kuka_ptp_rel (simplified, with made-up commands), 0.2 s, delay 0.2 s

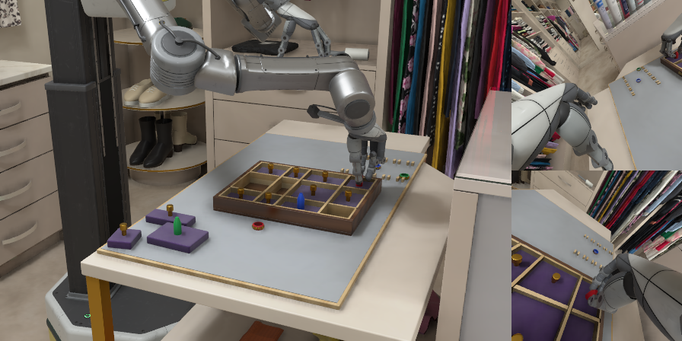R joints 35 41 -35 76 82 -62 -53, 666 -288 60, 0 1 -100, 35 94 1, 10, tips 17 41 135, 25 65 134, 6 69 135, -11 43 72. L joints 33 35 -58 141 12 -110 76, 475 105 242, 0 0 -100, -100 0 0, 104, tips 9 10 133, 25 -112 135, 6 -113 135, -11 -113 131. Torso joints 785. Base. Camera 701 -1606 563, -19 92 -35, 98 20 0

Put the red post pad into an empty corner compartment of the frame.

R: GRIP(0.0)
R: SET_thumb({thumb_x -1.2, thumb_y -5.3, thumb_z 1.4})
